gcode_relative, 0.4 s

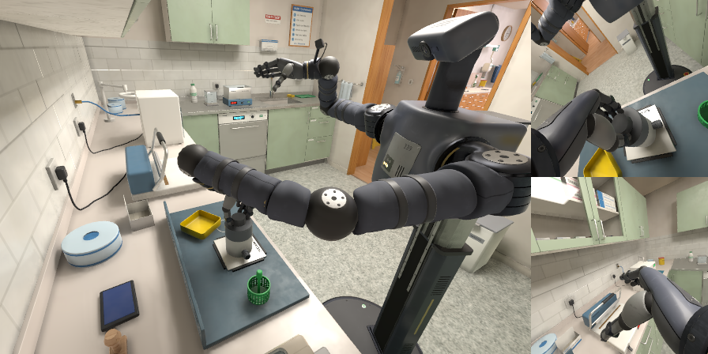R 478 -321 464, 81 28 -51, 52 -74 43, 96, tips 15 -12 123, 21 106 124, 4 106 125, -13 107 122, -28 104 102. L 565 49 133, 0 0 -100, 82 58 0, 36, tips 15 -20 125, 21 -72 126, 4 -70 126, -12 -67 122, -28 -73 110. Camera 541 604 550, -7 -89 -46, -100 6 4

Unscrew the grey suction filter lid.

T2 G91 G1 X-0.3 Y0.1 Z4.5 A-0.1 B-0.1 C19.4 S18.7
T2 M100 (thumb) 1.4 -14.1 -4.2
T2 M100 (index) 0.0 6.6 -2.2
T2 M100 (middle) -0.1 4.2 -1.2
T2 M100 (ring) 0.0 1.3 0.0
T2 M100 (little) -0.1 4.7 0.0
